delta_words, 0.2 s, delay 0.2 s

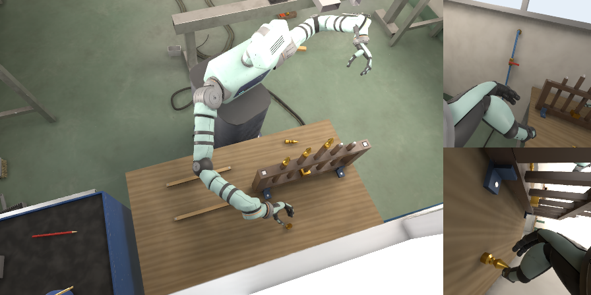R 282 1151 203, 55 65 -52, 68 1 73, 34, tips 13 16 105, 17 62 106, 3 62 105. L 622 969 841, -53 50 -68, -79 0 62, 56, tips 13 -5 104, 18 -74 106, 4 -74 105. Base. Camera 1224, 1 91 42, 100 -1 0

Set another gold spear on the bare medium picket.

R right 3 down 11 near 3 tipaway 0 open 1t500500500i500500500m500500500 L right 0 close 1t500500500i500500500m500500500 B500500500
